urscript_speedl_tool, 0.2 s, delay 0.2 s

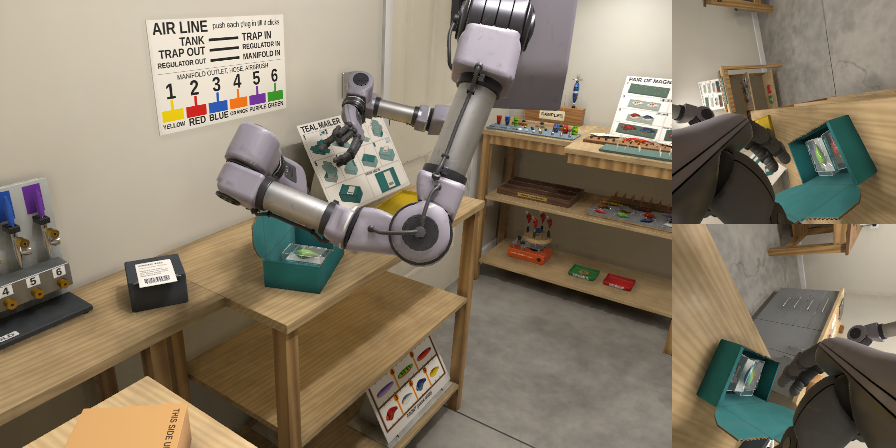R -14 396 1457, -73 60 -32, 53 22 -82, 65, tips 15 6 125, 24 87 126, 5 87 125, -11 40 66, -27 38 60. L -126 396 1070, -43 62 66, -90 -24 -36, 64, tips 15 -7 125, 24 -86 126, 5 -86 125, -11 -40 66, -27 -38 59. Base. Camera 638, 0 38 93, 100 0 0

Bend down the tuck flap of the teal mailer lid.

speedl(in_tool([-0.090, -0.013, 0.069, -0.24, -0.60, -0.98]), a=5) # right
rq_move(81) # right
set_thumb([0.000, 0.000, 0.000]) # right
set_index([0.000, 0.000, 0.000]) # right
set_middle([0.000, 0.000, 0.000]) # right
set_ring([0.000, 0.000, 0.000]) # right
set_little([0.000, 0.000, 0.000]) # right
speedl(in_tool([-0.066, 0.032, 0.036, 0.18, -0.62, 0.94]), a=5) # left
rq_move(85) # left
set_thumb([0.000, 0.000, 0.000]) # left
set_index([0.000, 0.000, 0.000]) # left
set_middle([0.000, 0.000, 0.000]) # left
set_ring([0.000, 0.000, 0.000]) # left
set_little([0.000, 0.000, 0.000]) # left
set_base([0.000, 0.000, 0.00])
